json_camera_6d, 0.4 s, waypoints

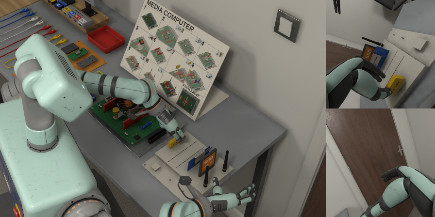R 184 198 1270, 34 -39 86, 94 16 -30, 81, tips 13 -10 103, 18 89 104, 3 90 105. L 40 93 1635, 28 52 81, -68 -49 55, 24, tips 12 -21 104, 18 -58 106, 4 -58 105. Base. Camera 1306, 1 -69 -72
{"right": {"position": [0.184, 0.198, 1.270], "rotation": [0.022, -0.908, -0.419, 0.940, 0.162, -0.301], "gripper": 0.081, "thumb": [0.013, -0.010, 0.103], "index": [0.018, 0.089, 0.104], "middle": [0.003, 0.090, 0.105]}, "left": {"position": [0.040, 0.093, 1.635], "rotation": [-0.682, 0.698, -0.216, -0.675, -0.489, 0.552], "gripper": 0.024, "thumb": [0.012, -0.021, 0.104], "index": [0.018, -0.058, 0.106], "middle": [0.004, -0.058, 0.105]}, "base": [0.000, 0.000, 0.000]}

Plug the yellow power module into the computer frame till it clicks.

{"right": {"position": [0.184, 0.198, 1.270], "rotation": [0.022, -0.908, -0.419, 0.940, 0.162, -0.301], "gripper": 0.081, "thumb": [0.013, -0.010, 0.103], "index": [0.018, 0.089, 0.104], "middle": [0.003, 0.090, 0.105]}, "left": {"position": [0.038, 0.103, 1.647], "rotation": [-0.679, 0.703, -0.213, -0.675, -0.484, 0.557], "gripper": 0.024, "thumb": [0.013, -0.021, 0.104], "index": [0.018, -0.058, 0.106], "middle": [0.004, -0.057, 0.105]}, "base": [0.000, 0.000, 0.000]}
